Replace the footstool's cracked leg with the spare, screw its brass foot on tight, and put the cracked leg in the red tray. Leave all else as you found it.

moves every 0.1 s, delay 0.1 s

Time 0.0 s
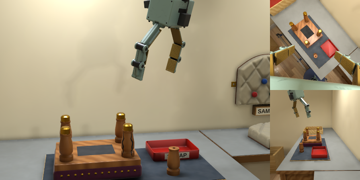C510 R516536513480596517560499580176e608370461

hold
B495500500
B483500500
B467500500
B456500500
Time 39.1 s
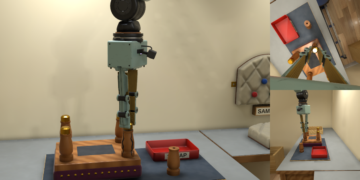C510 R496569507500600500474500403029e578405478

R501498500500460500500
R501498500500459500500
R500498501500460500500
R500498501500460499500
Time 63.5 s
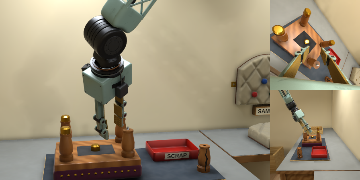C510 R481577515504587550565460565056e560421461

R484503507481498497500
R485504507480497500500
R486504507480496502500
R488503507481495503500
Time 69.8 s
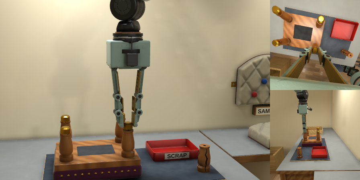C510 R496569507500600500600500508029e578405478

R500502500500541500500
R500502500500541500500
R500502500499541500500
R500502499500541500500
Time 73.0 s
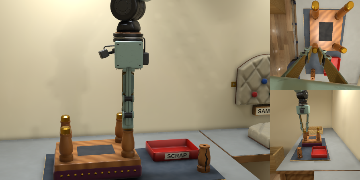C510 R495569507500600500507500600029e578406478

hold
R501502500500501500500
hold
hold
R501501500500495500513
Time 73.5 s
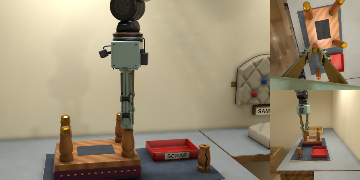C510 R495569507500600500513500599029e578406478

R501500500500487500500
R501500500500475500500
R501500500500464500500
R500500500500460500500
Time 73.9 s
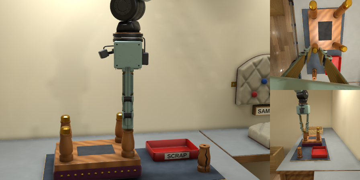C510 R496569507500600500485500599042e578405478

R500500500500459500500
R500500500500459500500
R500500500500459500500
R500500500500460500500
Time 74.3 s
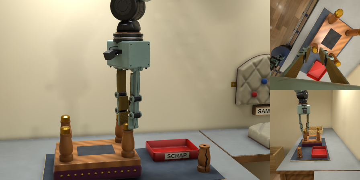C510 R496569507500600500430500572042e578405478

R500500500500460500500
R500500500500459500500
R500500500500459500500
R500500500500460500500
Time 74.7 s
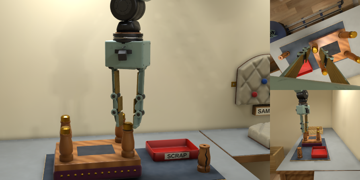C510 R496569507500600500402500518042e578405478

R500500500500460500500
R500500500500459500500
R500500500500459500500
R500500500500459500500
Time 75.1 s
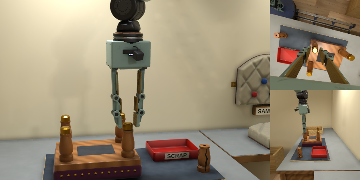C510 R496569507500600500409500458042e578405478

R500500500500459500500
R500500500500460500500
R500500500500460500500
R500500500500459500500
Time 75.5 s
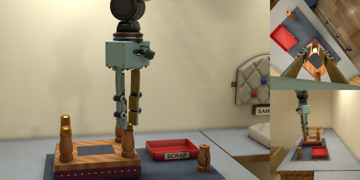C510 R496569507500600500450500413042e578405478

R500500500500459500500
R500500500500460500500
R500500500500460500500
R500500500500459500500
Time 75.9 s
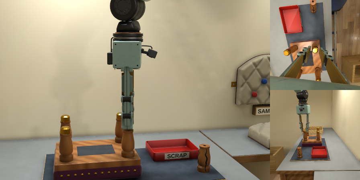C510 R496569507500600500509500400042e578405478

R500501500500459500500
R500501500500459500500
R500500500500459500500
R500499500500460500500
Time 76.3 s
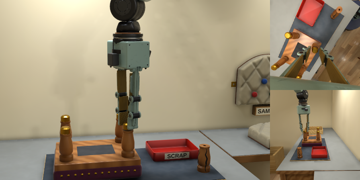C510 R496569507500600500566500425042e578406478

R500500500500460500500
R500500500500459500500
R500500500500459500500
R500500500500460500500
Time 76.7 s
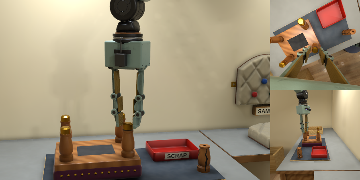C510 R496569507500600500597500477042e578406478

R500500500500460500500
R500500500500471500460
R500500500500493500460
R500500500500515500460
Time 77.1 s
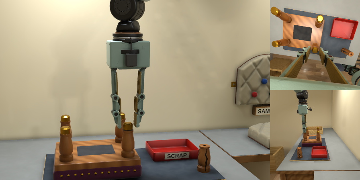C510 R496569507500600500597500524040e578406478

R500500500500531500465
R500500500500539500500
R500500500500541500500
R500500500500541500500
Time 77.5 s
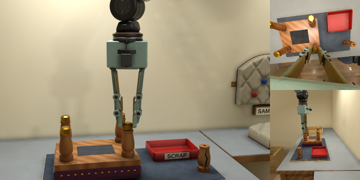C510 R496569507500600500598500478030e578406478

R500500500500541500500
R500500500500541500500
R500500500500541500500
R500500500500541500500
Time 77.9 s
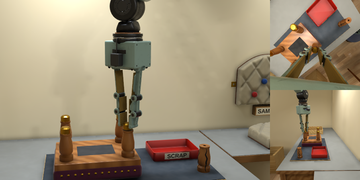C510 R496569507500600500567500425030e578406478

R500500500500541500500
R500500500500541500500
R500500500500541500500
R500500500500541500500
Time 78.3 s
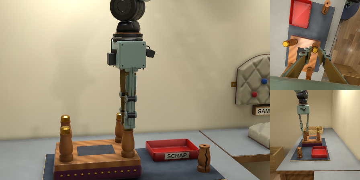C510 R496569507500600500511500401030e578406478

R500500500500541500500
R500500500500541500500
R500500500500540500500
R500500500500540500500
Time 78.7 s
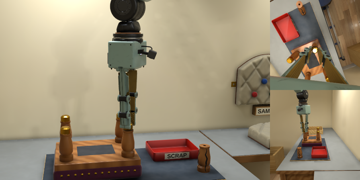C510 R496569507500600500451500413030e578406478

R500500500500541500500
R500500500500541500500
R500500500500541500500
R500500500500541500500
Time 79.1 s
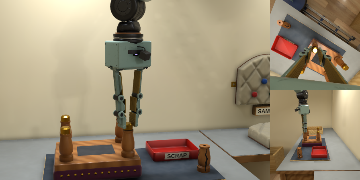C510 R496569507500600500410500457030e578405478

R500500500500541500500
R500500500500541500500
R500500500500541500500
R500500500500540500500
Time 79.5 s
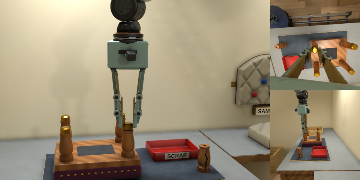C510 R496569507500600500402500518030e578405478

R500500500500540500500
R500500500499541500500
R500500500499541500500
R500500500500541500500
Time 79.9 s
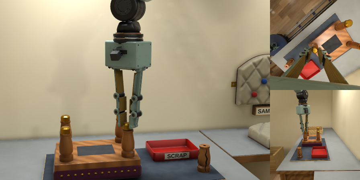C510 R496569507499600500430500572030e578405478

R500500500500541499500
R500500500500541499500
R500500500500541500500
R500500500500537500500
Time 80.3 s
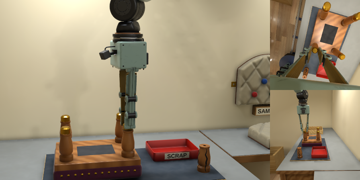C510 R496569507500600500485500599030e578406478

R500500500499523500500
hold
R500500500500501500500
hold
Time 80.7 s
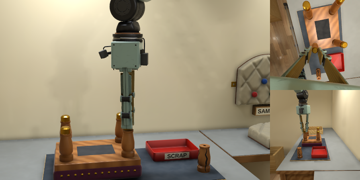C510 R496570507500600500513500599030e578406478

hold
R500500500500495501513
R500500500500487500500
R500500500500475500500
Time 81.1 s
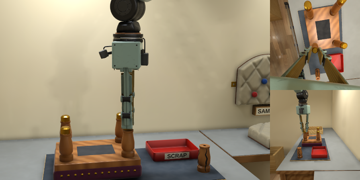C510 R496569507500600500504500600040e578406478

R499500500500465500500
R500500500500460500500
R500500500500459500500
R500500500500459500500
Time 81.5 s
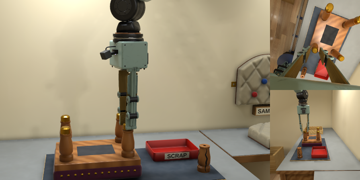C510 R496570507500600500450500586043e578406478

R500500500500459500500
R500500500500459500500
R500500500500460500500
R500500500500460500500
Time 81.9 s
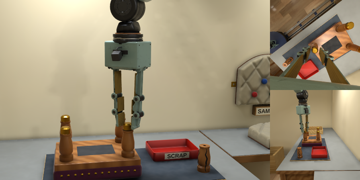C510 R496569507500600500409500541043e578406478

R500500500500459500500
R500500500500459500500
R500500500500460500500
R500500501500460500500
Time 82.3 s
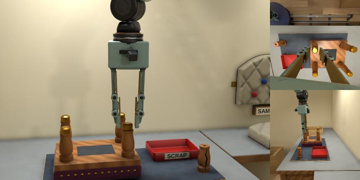C510 R496569507500600500402500481043e578406478

R500500500500459500500
R500500500500459500500
R500500500500460500500
R500500500500460500500
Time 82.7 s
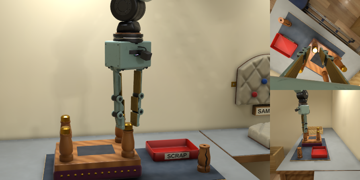C510 R496570507500600500431500428043e578406478

R500500500500459500500
R500500500500459500500
R500500500500459500500
R500500500500460500500
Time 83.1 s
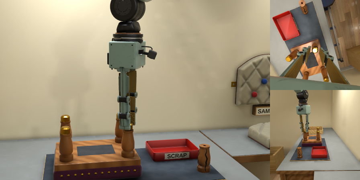C510 R496569507500600500486500401043e578406478

R500500500500460500500
R500500500500459500500
R500500500500459500500
R500500500500460500500
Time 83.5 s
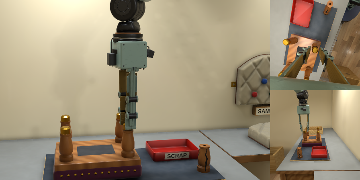C510 R496569507500600500546500411043e578406478

R501500500500460500500
R501500500500459500500
R500500500500459500500
R499500500500460500500
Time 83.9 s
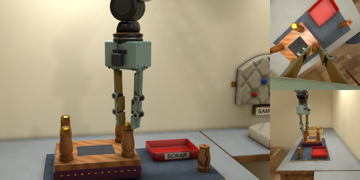C510 R496569507500600500589500454043e578406478

R500500500500460500500
R500500500500459501500
R500500500500459501500
R500500500500472500460
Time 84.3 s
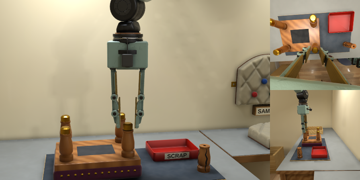C510 R496569507500600500599500514043e578406478

R500500500500493500460
R500500500500515500460
R500500500500531500468
R500500500500539500500
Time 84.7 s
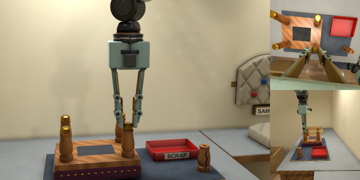C510 R496570507500600500600500500029e578406478

R500500500500541500500
R500500500500541500500
R500500500500541500500
R500500500500541500500
